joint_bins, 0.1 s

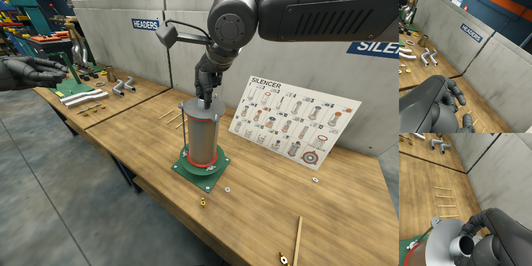R joints 149 24 -115 97 100 -65 61, 535 -54 310, 2 -2 -100, 99 15 2, 29, tips 13 22 124, 23 66 125, 7 67 125, -10 43 56, -20 38 54. L joints 65 50 -4 96 79 -72 66, 591 312 366, 32 -88 -34, -94 -34 0, 7, tips 18 -31 107, 18 -63 108, 7 -44 74, -10 -40 66, -22 -39 59. Torso joints 175. Base. Head -5 31. Camera 172 -6 503, 75 -7 -66, -9 -100 2

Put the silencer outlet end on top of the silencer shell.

128 128 128 128 127 129 129 35 128 125 130 128 130 129 128 130 129 128 128 128 128 128 128 128 128 128 128 128 128 128 20 128 128 128 128 128 128 128 128 128 128 128 128 128 128 128 128 128 128 128 128 128
